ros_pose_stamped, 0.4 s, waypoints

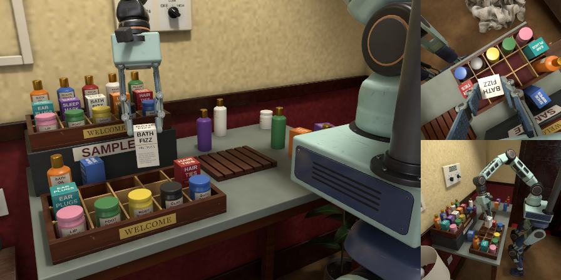R 375 322 982, -28 7 -96, 28 96 -1, 45. Base. Camera -311 536 1192, 83 -45 -33, -48 -88 -2
pose: {position: {x: 0.3749, y: 0.3222, z: 0.9824}, orientation: {x: -0.142, y: -0.979, z: -0.016, w: 0.147}}
gripper: {position: 0.0451}
base: {forward: 0.0000, left: 0.0000, turn_left: 0.000}

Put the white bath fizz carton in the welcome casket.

pose: {position: {x: 0.3527, y: 0.3691, z: 0.9406}, orientation: {x: -0.007, y: -0.989, z: 0.001, w: 0.148}}
gripper: {position: 0.0432}
base: {forward: -0.0001, left: -0.0001, turn_left: 0.000}
